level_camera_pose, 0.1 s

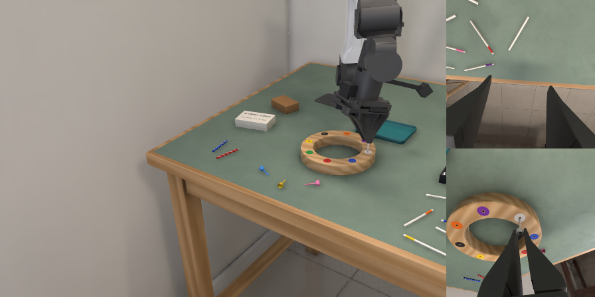R 262 473 864, -25 96 -8, 33 1 -94, 11. L 460 408 495, -4 100 -1, 66 2 -75, 75. Camera 535, -4 48 88, 100 9 0
R566618466475596492533501406011 L615602374496600499566502425075

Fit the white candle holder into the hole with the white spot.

R566619466475596492533501406008
